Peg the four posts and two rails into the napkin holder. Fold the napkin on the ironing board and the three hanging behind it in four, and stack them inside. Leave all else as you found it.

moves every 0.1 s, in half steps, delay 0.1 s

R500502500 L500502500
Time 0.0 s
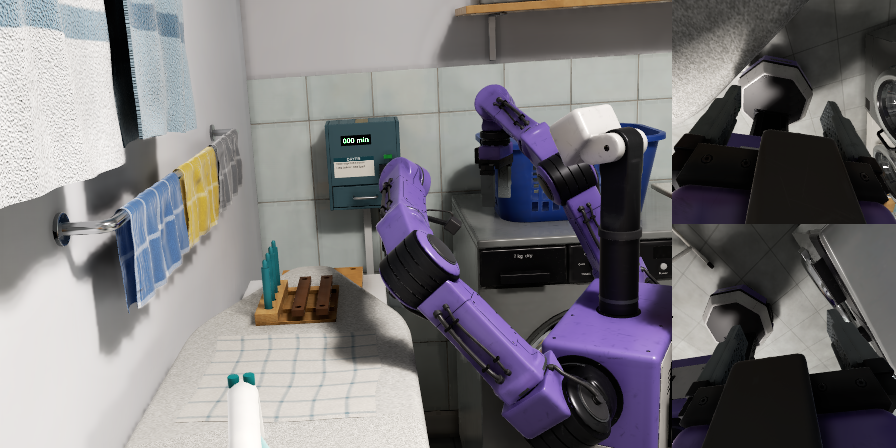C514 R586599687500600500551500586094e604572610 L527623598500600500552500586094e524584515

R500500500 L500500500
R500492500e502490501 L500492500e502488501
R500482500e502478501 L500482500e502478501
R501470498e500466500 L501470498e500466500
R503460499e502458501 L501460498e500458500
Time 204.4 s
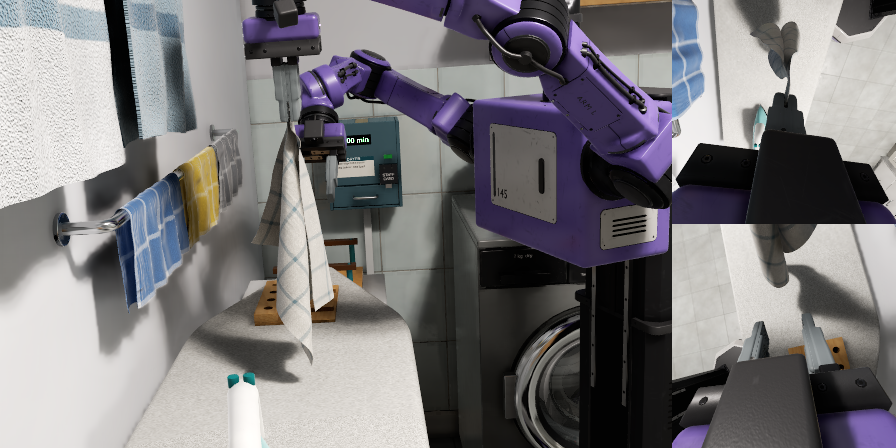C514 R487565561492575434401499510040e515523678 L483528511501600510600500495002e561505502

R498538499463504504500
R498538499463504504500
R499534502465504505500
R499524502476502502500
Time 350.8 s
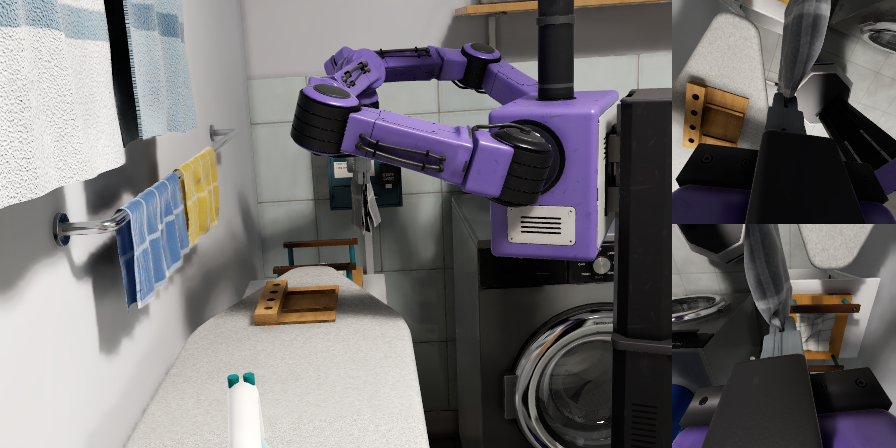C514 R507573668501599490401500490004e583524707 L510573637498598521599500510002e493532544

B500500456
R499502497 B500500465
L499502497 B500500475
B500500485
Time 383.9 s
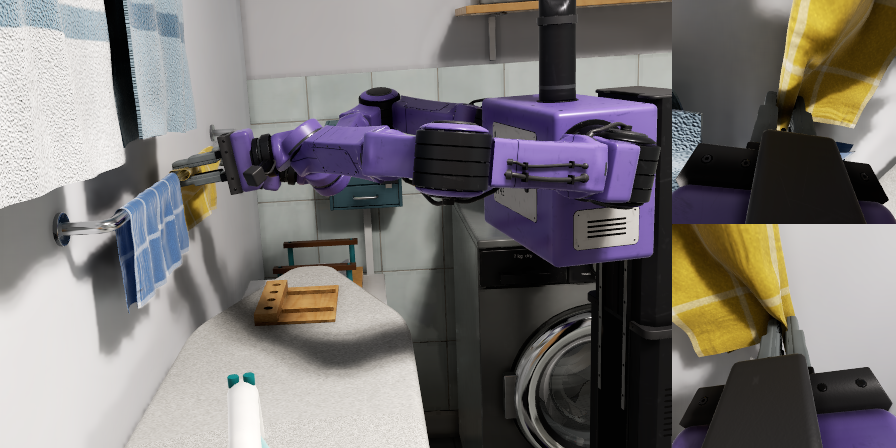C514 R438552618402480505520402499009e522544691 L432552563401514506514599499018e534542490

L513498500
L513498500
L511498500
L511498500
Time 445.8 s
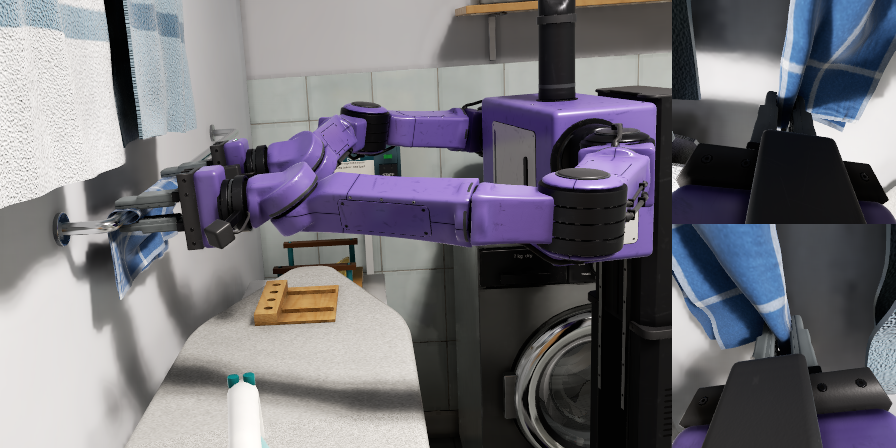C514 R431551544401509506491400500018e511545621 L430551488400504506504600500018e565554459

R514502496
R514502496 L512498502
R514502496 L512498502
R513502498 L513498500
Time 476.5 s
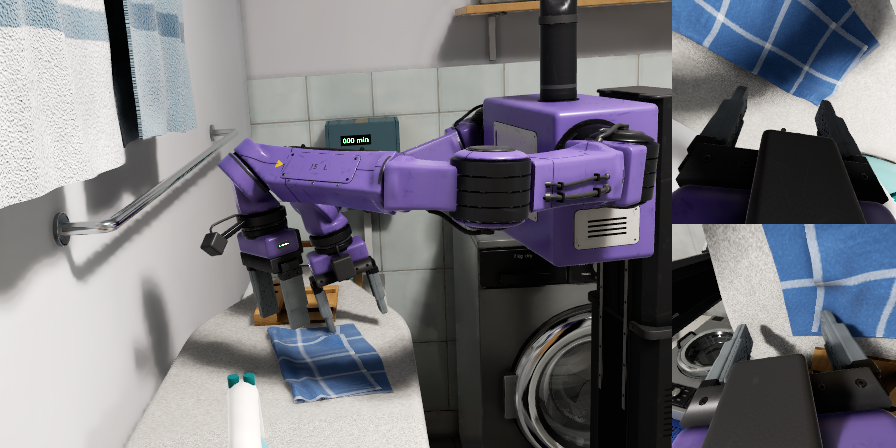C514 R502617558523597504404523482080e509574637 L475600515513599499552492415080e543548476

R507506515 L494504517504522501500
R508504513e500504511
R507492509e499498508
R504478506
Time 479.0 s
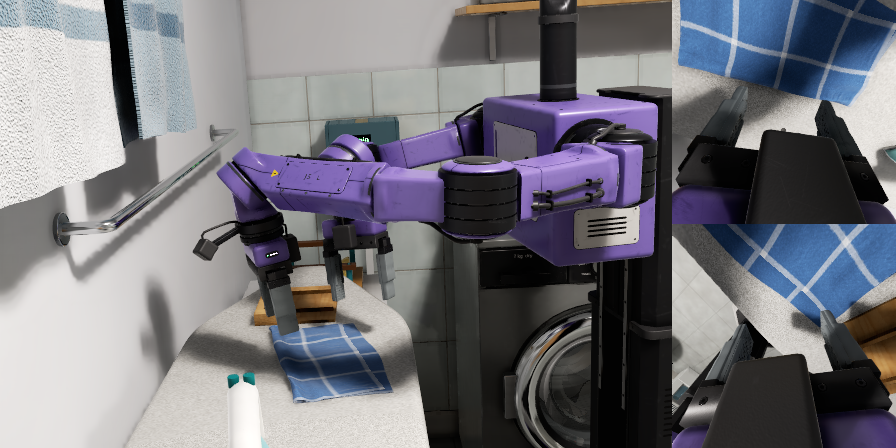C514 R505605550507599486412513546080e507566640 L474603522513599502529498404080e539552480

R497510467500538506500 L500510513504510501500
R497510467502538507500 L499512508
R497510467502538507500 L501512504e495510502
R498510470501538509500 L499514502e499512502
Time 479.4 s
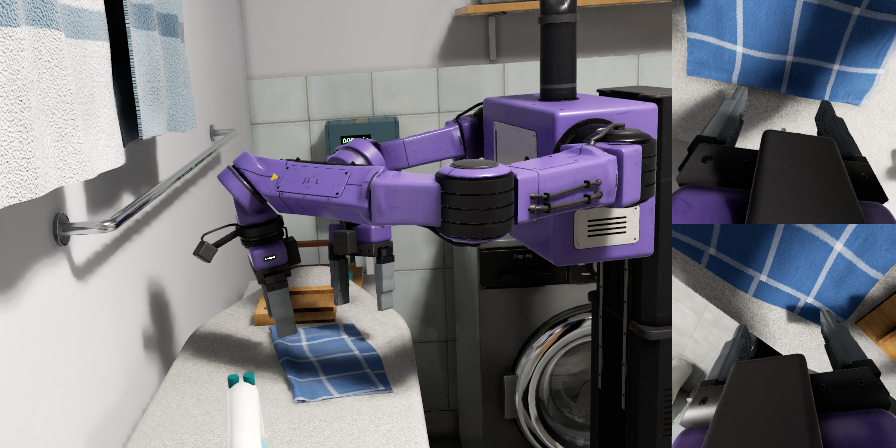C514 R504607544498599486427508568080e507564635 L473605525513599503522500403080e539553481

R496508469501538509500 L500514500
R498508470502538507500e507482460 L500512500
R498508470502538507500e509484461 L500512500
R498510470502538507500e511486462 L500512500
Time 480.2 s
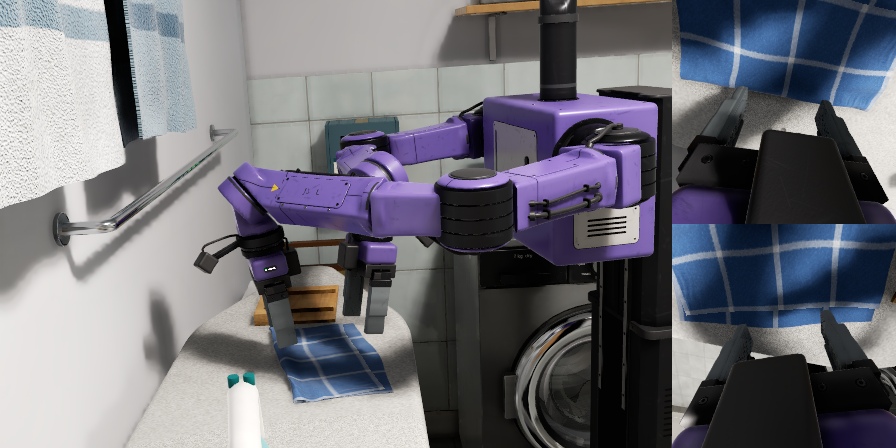C514 R503610532482598494468501595080e511558620 L473609525513599503522500403080e539556481

R499504491499512502500
R500502500
hold
hold
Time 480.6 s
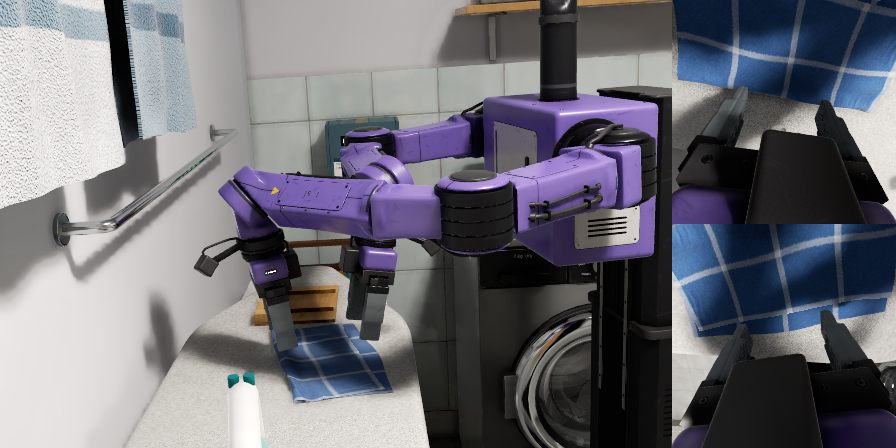C514 R503610529480598496479500598080e512556616 L473610525513599503522500403080e539557481

R500512500500500500500 L500512500
R500522500 L500522500
R502528501500502500500 L499530502
R502528501e501514498 L499530502
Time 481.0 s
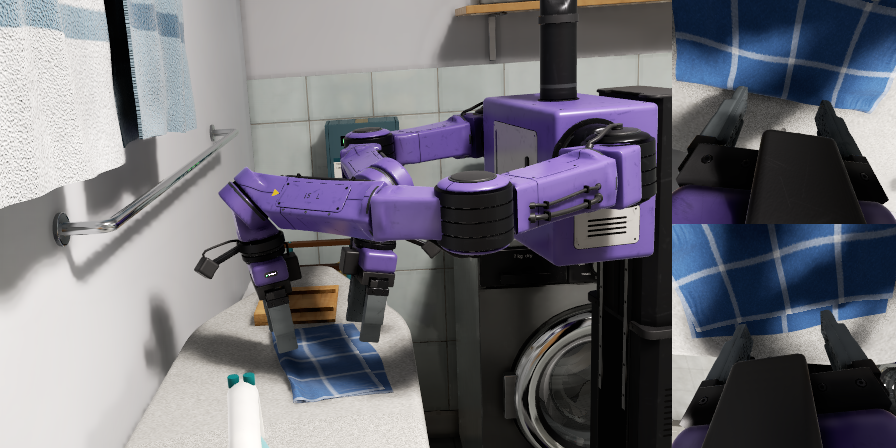C514 R503612530480598495479500598080e512557616 L473611525513599503522500403080e539557481

R501528503e501518498 L499530502500502500500
R499528502 L499528502
R499522502 L499522502
R500518500 L499518502
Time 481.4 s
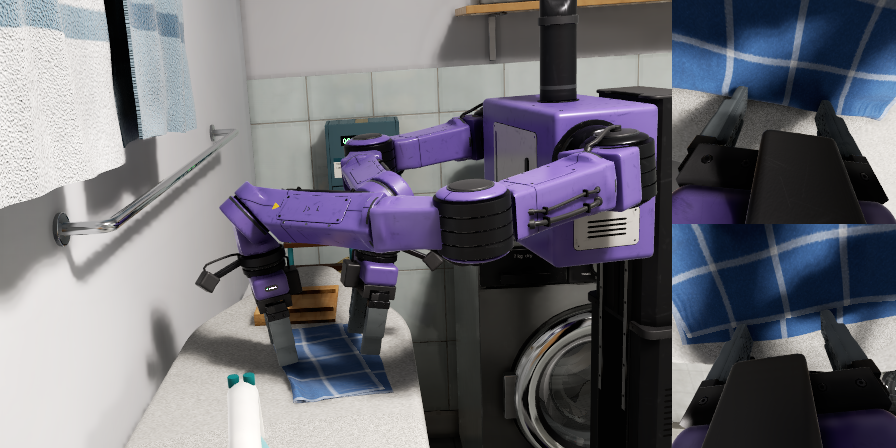C514 R503616530480598496480500598080e512560616 L473617525513599503522500402080e538560481

R500514500 L500514500
R500514500 L500514500
R500512500 L500514500
R502512501 L500514500
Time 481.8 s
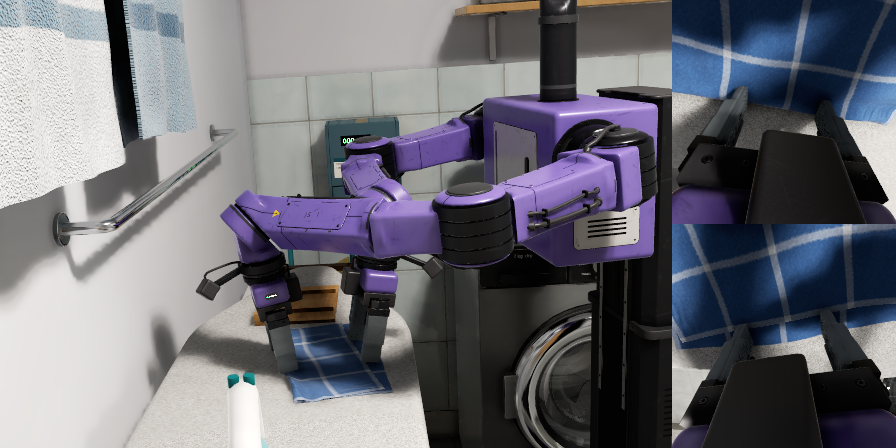C514 R503619530480598496480500598080e513561616 L473619526513599503522500402080e538561482

R502510501500502500497
R500510500500502500490
R500510500500500500505
R500510500500500500509
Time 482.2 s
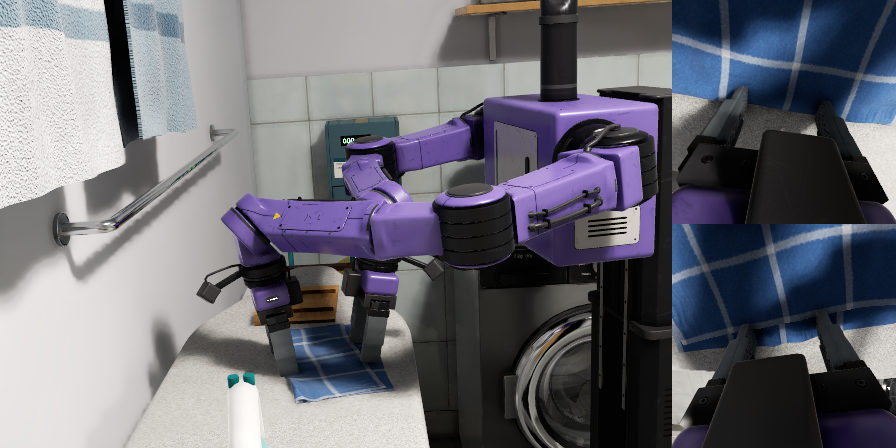C514 R503620530479598496480500598071e513561616 L473620526513599503521500402080e538561482

hold
hold
hold
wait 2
R498510499501500498493 L499506502501500498493
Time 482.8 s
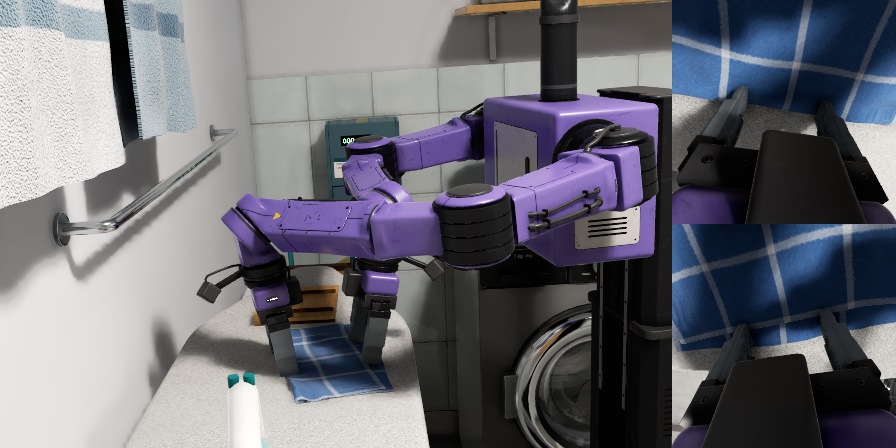C514 R503620530479598496480500598080e513561616 L473620526513599503521500402080e538561482

R496510499501500498490 L497506501501500498490
R498508499500500500493 L499506502501500498494
R498508499500500500490 L500506500500500500490
hold
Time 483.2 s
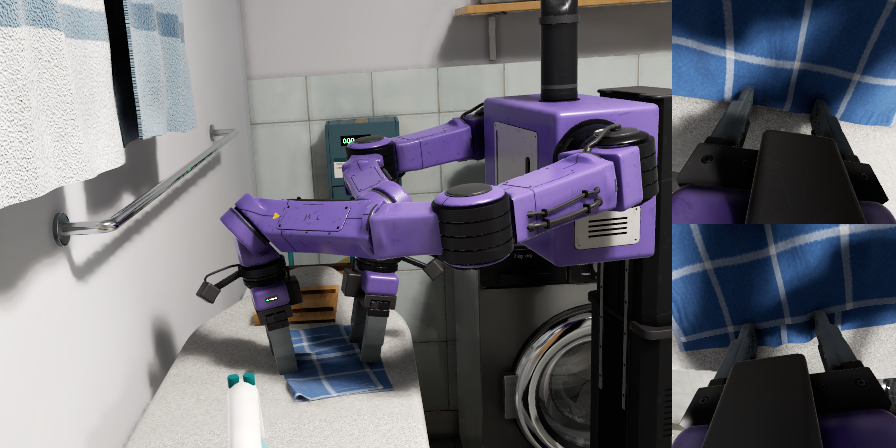C514 R503620530480598496480500598067e513561616 L473620526513599503521500402068e538561482

R497508501500500500494 L498506499500500500495
hold
R497508501500500500494 L501506498501500498494
hold
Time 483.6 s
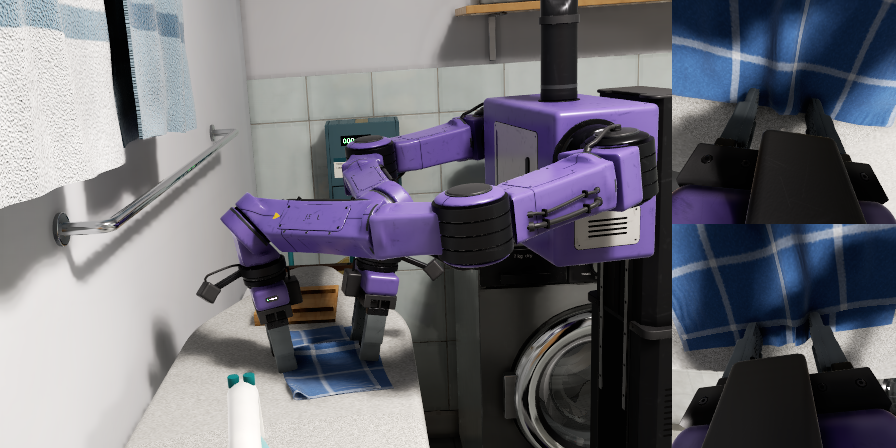C514 R503620530480598496480500598055e513561616 L473620526513599503521500402056e538561482

R498510499500500500494 L498506499500500500494
hold
L500506500
hold
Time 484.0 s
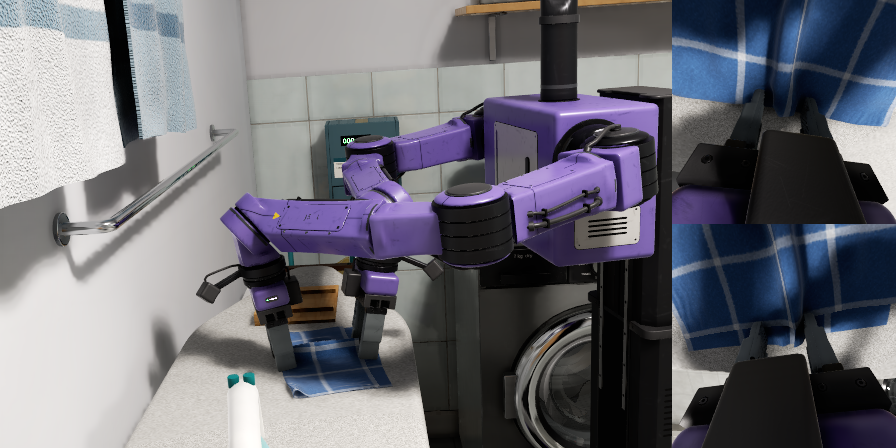C514 R503620530479598496480500598044e513561616 L473620526513599503521500402044e538561482

hold
R498508499500500500494 L500506500501500498494
R498508499500500500490 L498506499501500498490
hold
R500510500500500500493 L500506500500500500493
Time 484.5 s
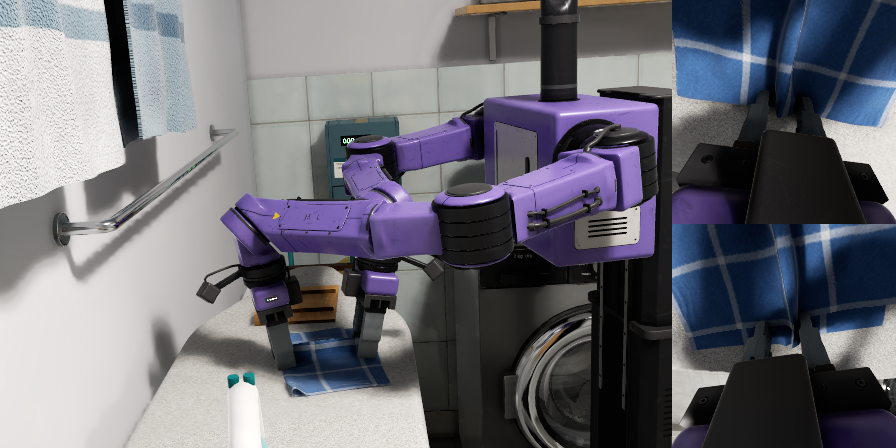C514 R503620530479598496480500598035e513561616 L473620526514599503521500402034e538561482

R498510499
R497510501501500498494 L498506499500500500495
Re501508498
R500508500500500500494 L500506500500500500494
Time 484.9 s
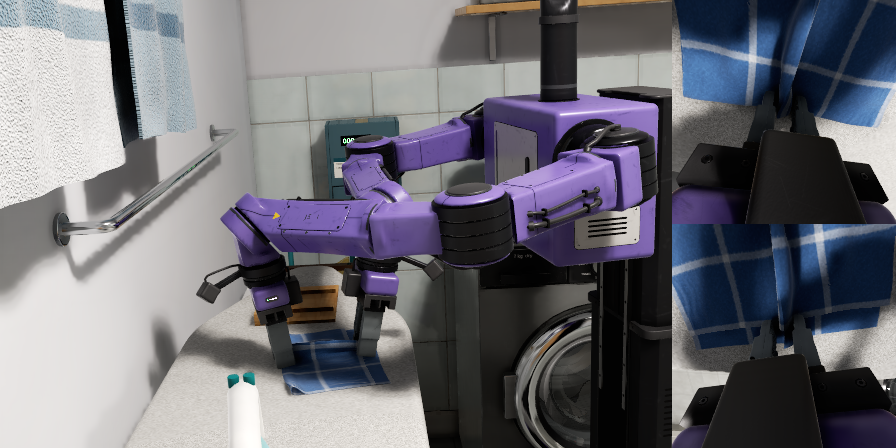C514 R503620530480598496480500598023e513561616 L473620526513599503521500402023e538561482

R498508499
R497508501500500500494 L498506499500500500495
L500506500
R500510500
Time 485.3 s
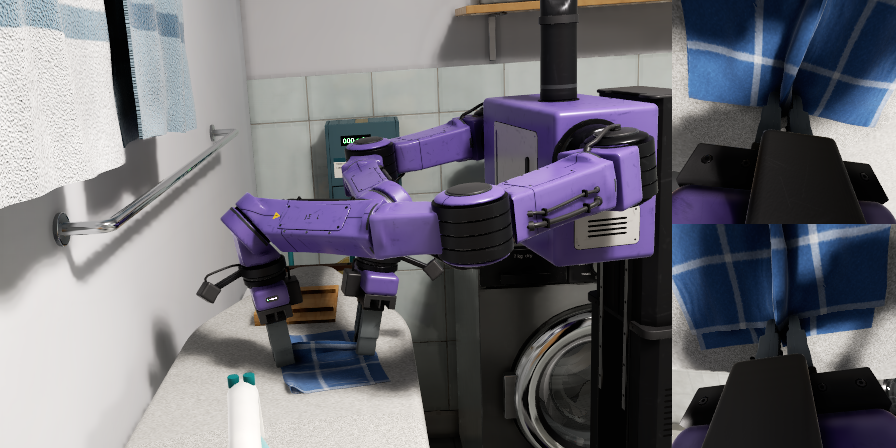C514 R503620530480598496480500598012e513562616 L473620526513599503521500402012e538561482

hold
hold
R500508500500500500494 L501506498501500498494
R500508500500500500494 L501506498501500498494
hold
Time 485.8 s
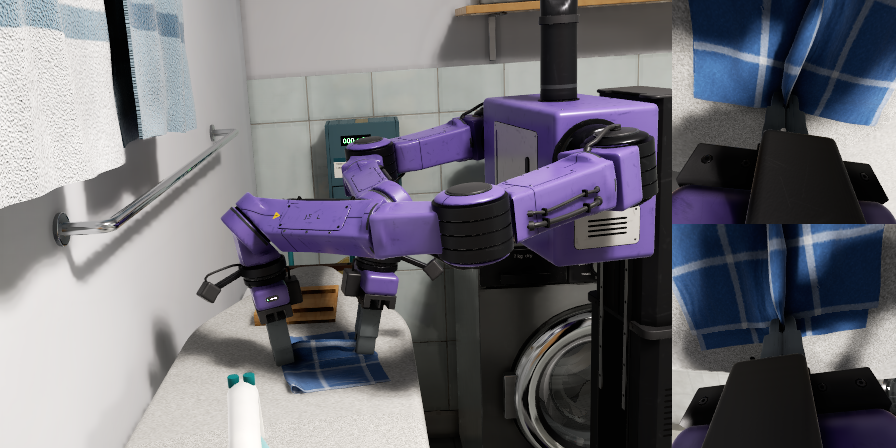C514 R503620530480598496480500598004e513562616 L473620526513599503521500402005e538561482

hold
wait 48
R501504498 L499502497e503502499
R501498498 L499494497e503504499
R501490498 L501486498e501494498
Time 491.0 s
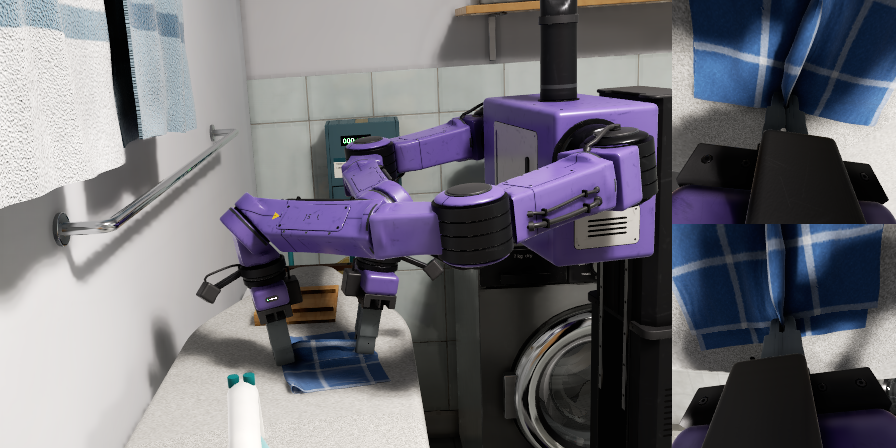C514 R503619530480598496480500598003e513561616 L473620526514599503521500402004e538561482

R500482500500502500500 L500480500e501488498
R500480500500508500500 L500480500499508502500
R501484503500512500500 L499482502499516502500
R500482500500510500500 L500482500500514500500
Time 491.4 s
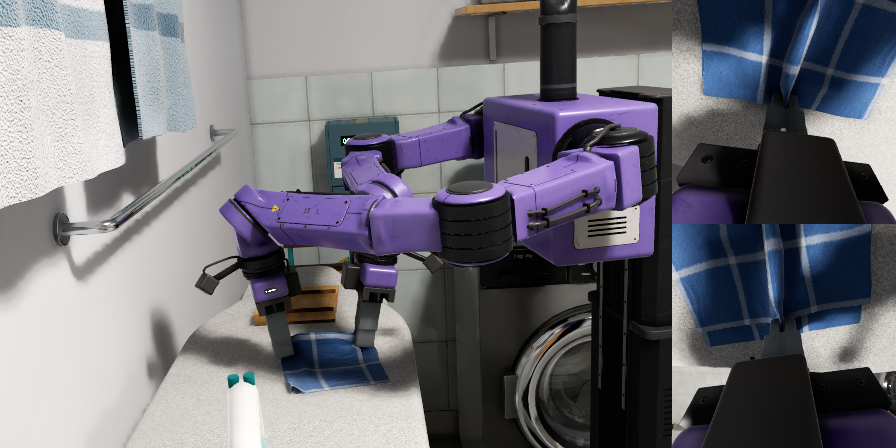C514 R503616530480598496483500599003e512560616 L473616526513599503519500402004e538560482

R499478502e499490502 L500476500
R499470502500500500500 L501470498500500500500
R501466503500496500500 L501464498500496500500
R501462503 L501462498e498482499
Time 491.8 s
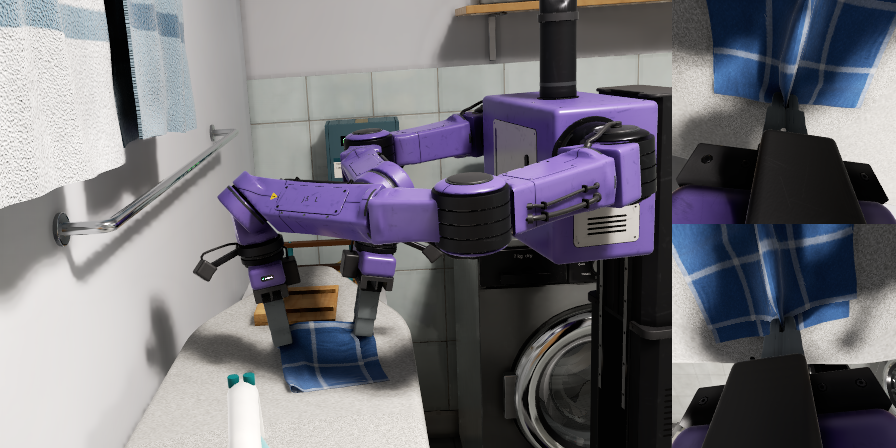C514 R503612530479598497486500599003e512557616 L473612525514599502514500401004e538557482

R501458503500496500500 L501458498500496500500e498482499
R499454504500496500500e499482502 L501456498500496500500e500478500
R499450504501494498500e499470504 L501450498500494500500e500472500
R502448507501494498500e499468504 L502448501500494500500
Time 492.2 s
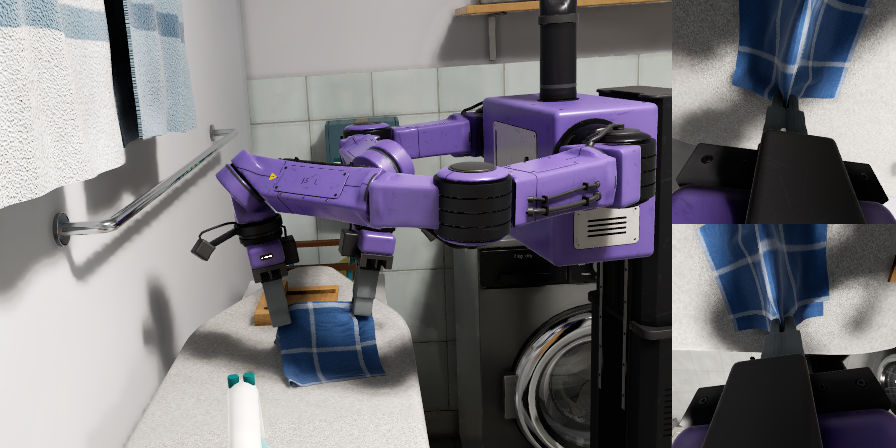C514 R503603531479598496483500599003e512554617 L473603525513599503517500401004e538554481

R504444508501494498500e499462508 L503444503500494500500
R503444510501494498500e499466508 L503442503500494500500
R503444510501494498500e500470506 L503446503500494500500
R501452509501494498500 L504454501500494500500
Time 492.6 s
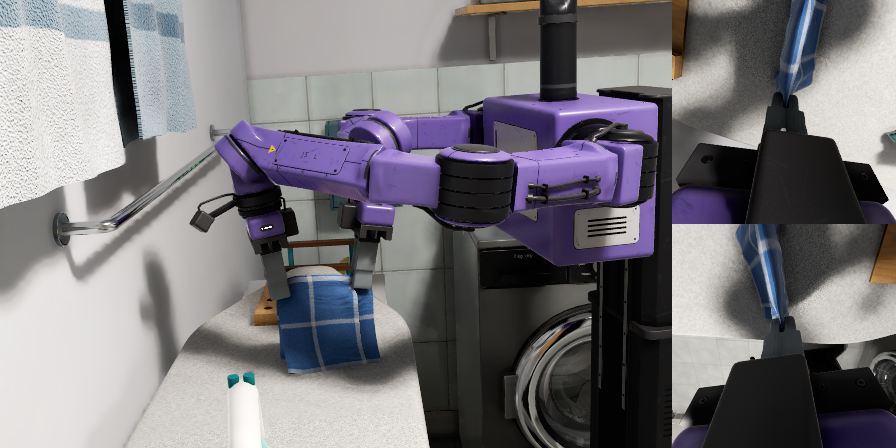C514 R503594532481598496479500598003e512548618 L474594525513599503521500402004e538549481

R502464507 L504464501
L502480501
R502494501 L500492500501498498500
R500502500
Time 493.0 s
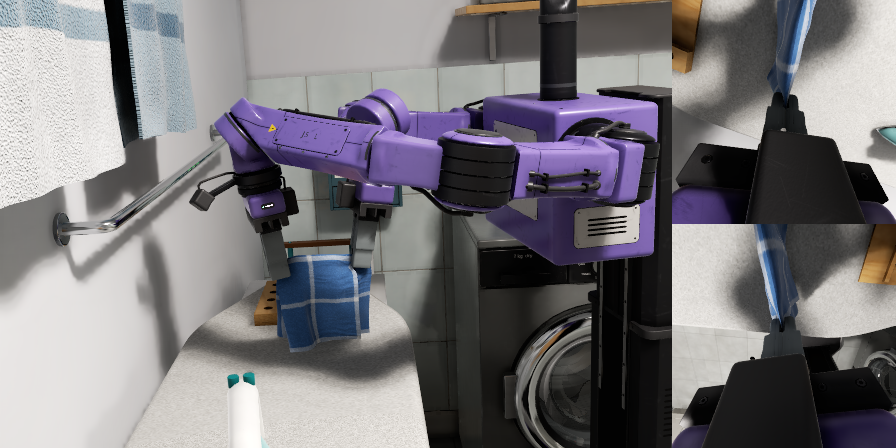C514 R504586533481598495477500597003e512544619 L474586526513599503523500403004e539544482

L500502500
hold
hold
hold
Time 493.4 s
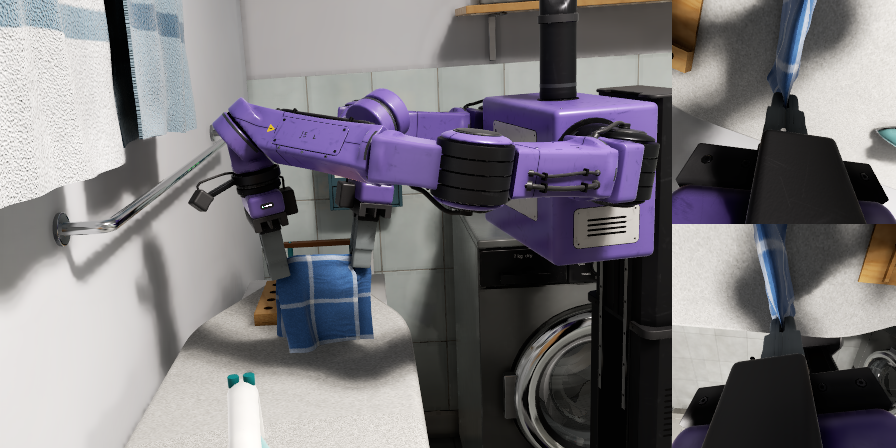C514 R503586533482598495477500597003e512544619 L474586525514599504524500403004e539544482

hold
hold
hold
hold
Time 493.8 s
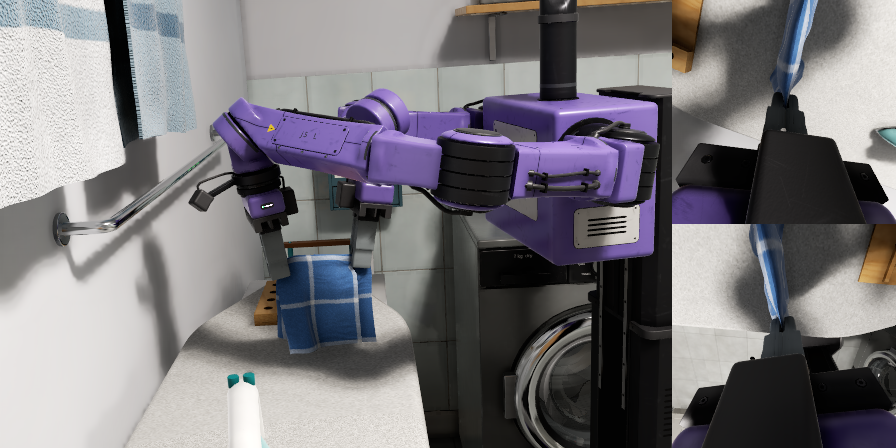C514 R504586533482598496477500597003e512544619 L474586525514599504524500403004e539544482

hold
hold
hold
hold
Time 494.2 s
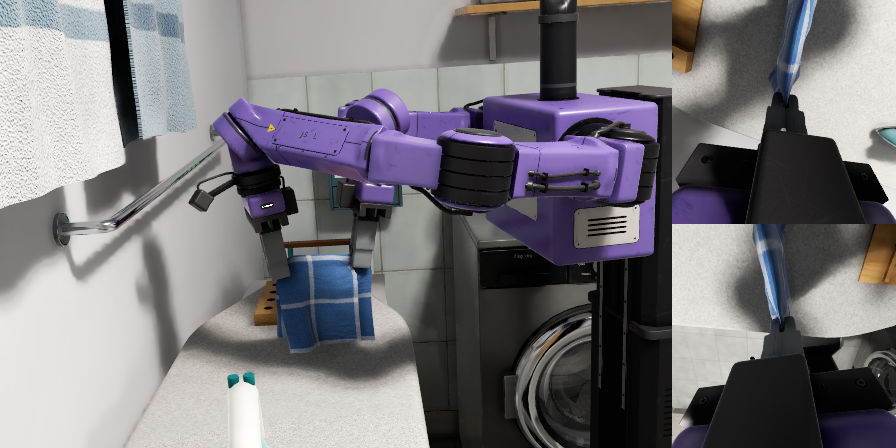C514 R504586533482598495477500597003e512544619 L474586525514599504524500403004e539544482

hold
hold
hold
hold
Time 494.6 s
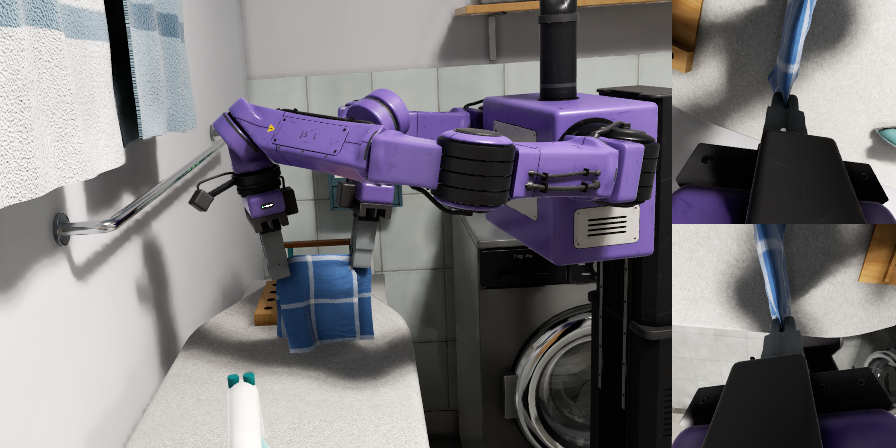C514 R504586533482598495477500597003e512544619 L474586526514599504524500403004e539544482

hold
hold
hold
hold
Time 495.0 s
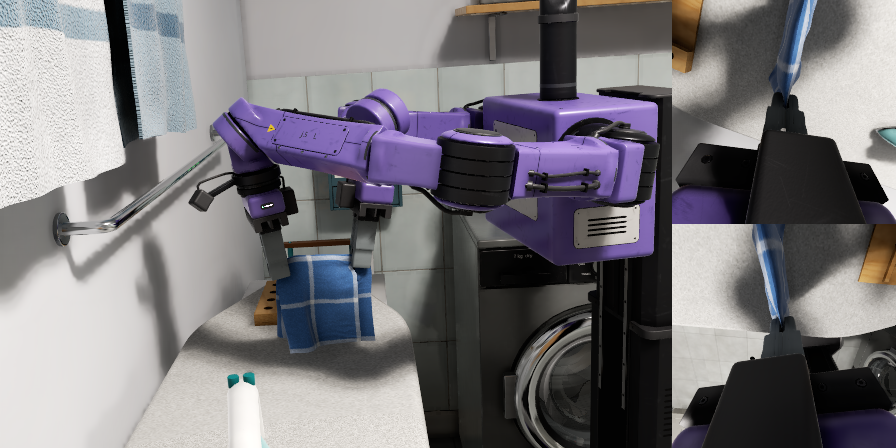C514 R504586533482598495477500597003e512544619 L474586525514599504524500403004e539544482

hold
hold
hold
hold
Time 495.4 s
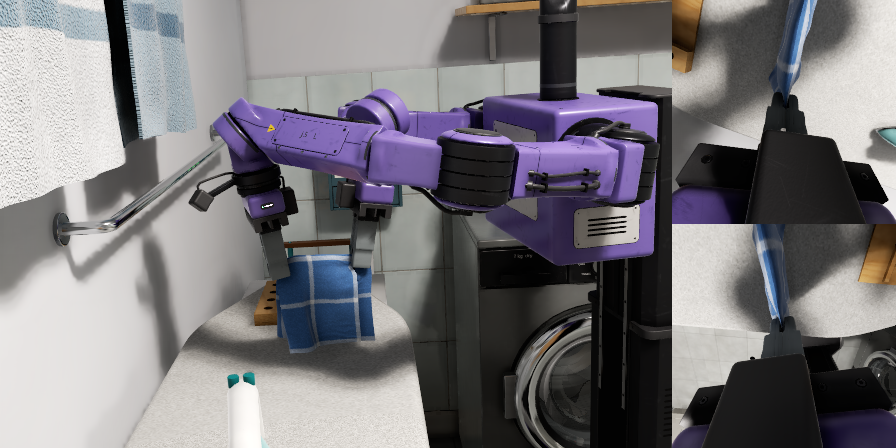C514 R504586533482598495477500597003e512544619 L474586526514599504524500403004e539544482

hold
R499496508500494500500 L501496504500496500500
R500490517500488500500 L502490507500490500500
R498482529501480498500 L504482512498482499500
R497478539501476498500 L506478515498476499500
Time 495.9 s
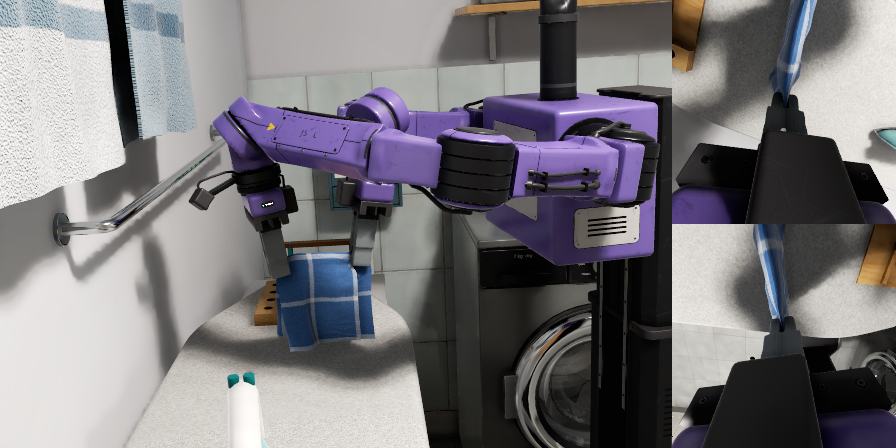C514 R504585534482598495473500596003e511544620 L474585526514599504526501404004e539543482

R497474546501472498500e486502546 L507474517500470500500
R496472549501468498500e486506552 L509474518500468500500
R495476551501466496500e487508549 L511474518500466500500
R494478553503466497500e490504554 L512478519500466500500
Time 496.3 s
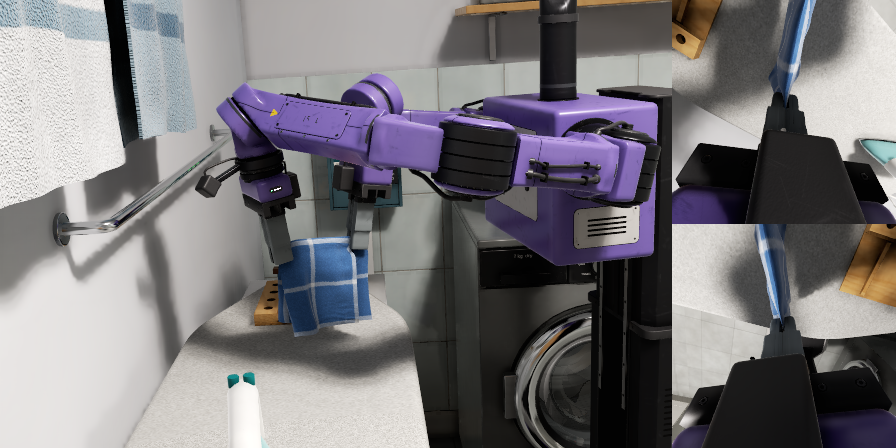C514 R503581542484598492457500590003e509544629 L475581529513599506543500410004e539539482

R492482554503466497500e492504548 L514480522500466500500
R492484554503466499500e493508551 L515484524500466500500
R490488554503466499500e494512553 L515488524500464500500
R489492556503464499500e496516549 L514492526500464500500
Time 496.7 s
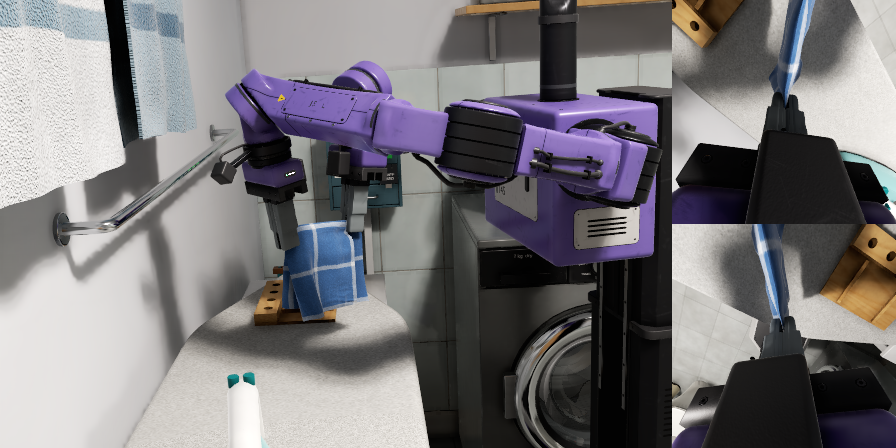C514 R502577550487599490441500581003e507546638 L477577532511599508559500419004e541535482

R489494556503464497500e497514550 L516494527500464500500
R489496556503462497500e499516546 L517494529500464500500
R487496555503462499500e501514547 L517494529500462500500
R485496554503462499500e502516543 L519496532500462500500
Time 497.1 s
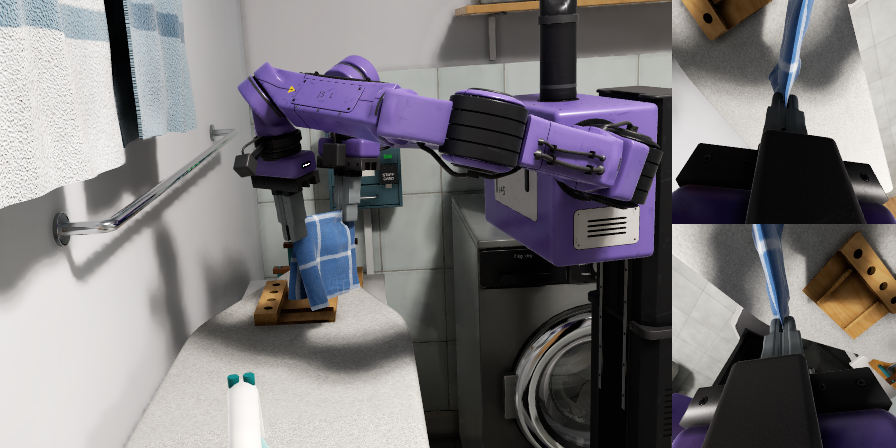C514 R499575562491599488422500563003e506549648 L481575538508599510578500437004e542532482

R485496556503462499500e504516544 L520496533500462500500
R483498555503462499500e505514542 L522496535500462500500
R483498555503462499500e505516540 L521496537503460499500
R484498554503462499500 L522498539501460498500
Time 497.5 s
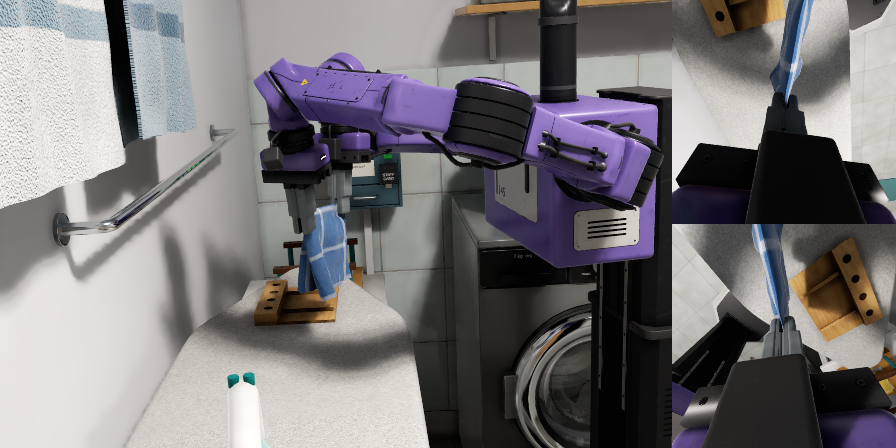C514 R496574572494599487409500541003e507553656 L484574544505599512591500458004e544529482

R482500553503460499500 L524498542500460500500
R480498552503460499500e509494541 L523498544500460500500e502480511
R479500554504460499500e512484544 L524498546500460500500
R480498552504460501500e512482540 L523500548500460500500
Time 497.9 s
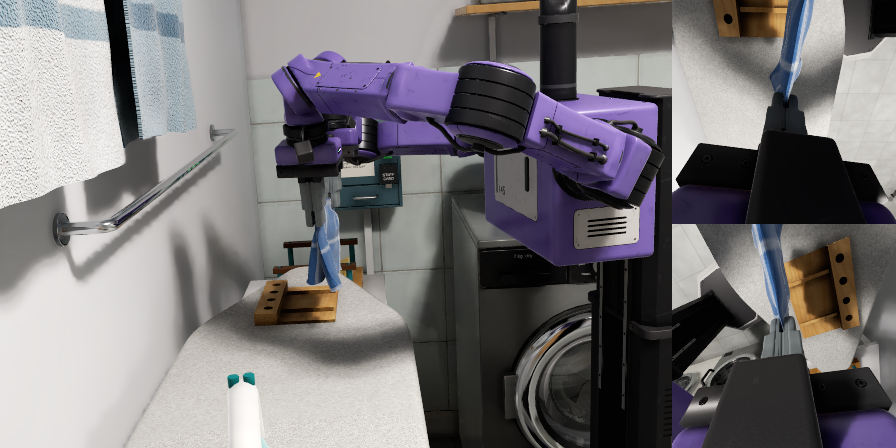C514 R493573582498599488401501517003e508555663 L488573551502599513599500483004e545525483

R480500550502460501500e511494536 L522500548500462500500
R482500545502462501500e510496531 L522500546500464500500
R485502537502470501500e511490529 L518500538502470501500
R490504528502478501500 L515502529502476501500
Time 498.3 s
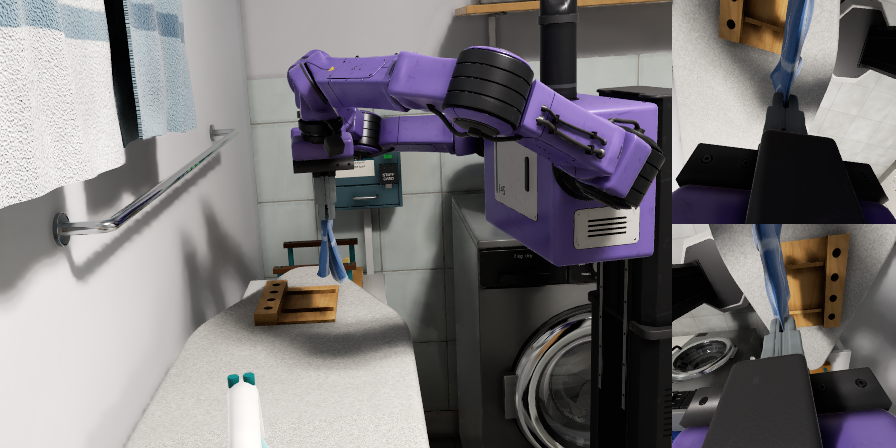C514 R489572591501599489400500492003e510554670 L492573560499599513600500508004e544521487

R495502515502488501500 L507502515
L502502505500494500500
hold
hold
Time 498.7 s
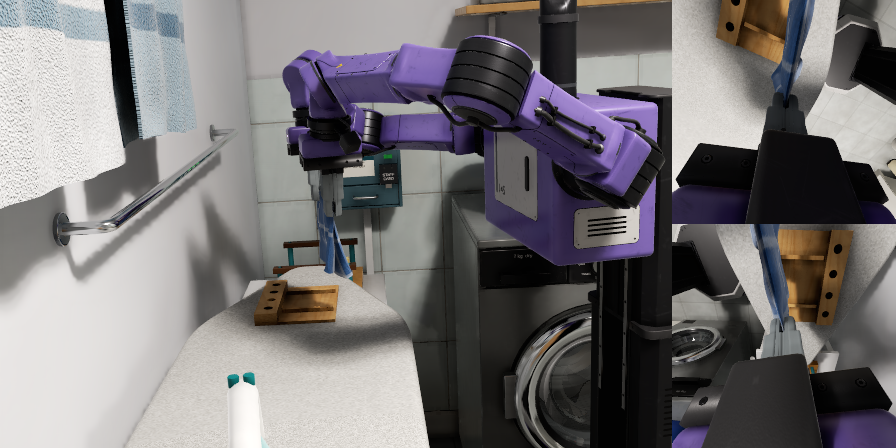C514 R488572595502599490402500482003e511553673 L494573564497599514598500519004e545518488

hold
hold
hold
hold
